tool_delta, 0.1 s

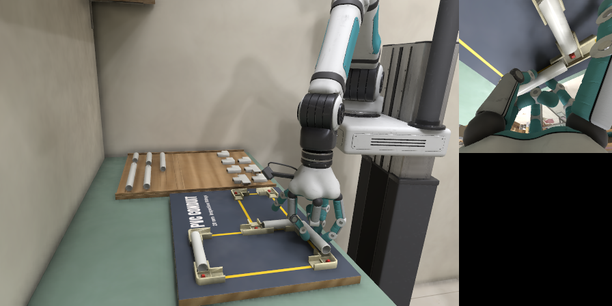R 178 341 578, 1 100 -5, 98 0 21, 28, tips 0 -9 147, 111 -36 130, 16 23 147, -17 23 147, 20 6 93. Base. Camera 387, 1 28 96, 100 -3 0

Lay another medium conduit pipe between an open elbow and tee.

R503500503499499500485t500506497i501500499m497494498r503495498l500500500 B500500500
